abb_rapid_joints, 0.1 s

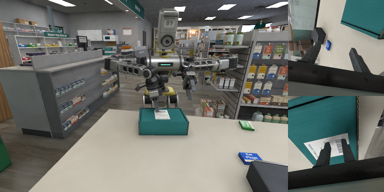R joints 98 35 -99 90 -78 75 -33, 493 -112 102, 4 20 -98, -100 6 -2, 27. L joints 98 35 -96 128 38 -86 4, 483 80 182, 82 -5 -57, -57 3 -82, 70. Torso joints 339. Base. Camera 1216 -219 446, -94 4 -35, 5 100 0
T_ROB_R: MoveAbsJ [98.0,35.1,-98.9,90.4,-78.1,74.9,-32.9], vmax, fine, tool0;
T_ROB_R: g_MoveTo 27.3;
T_ROB_L: MoveAbsJ [97.7,35.4,-96.1,128.0,38.4,-85.8,3.7], vmax, fine, tool0;
T_ROB_L: g_MoveTo 70.4;
Set_torso [339.4];
Set_base [0.0,0.0,0.0];

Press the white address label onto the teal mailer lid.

T_ROB_R: MoveAbsJ [96.6,35.0,-99.4,90.4,-79.3,73.4,-32.9], vmax, fine, tool0;
T_ROB_L: MoveAbsJ [97.6,35.5,-96.1,127.9,38.4,-85.7,3.7], vmax, fine, tool0;
Set_base [0.2,-0.1,0.0];
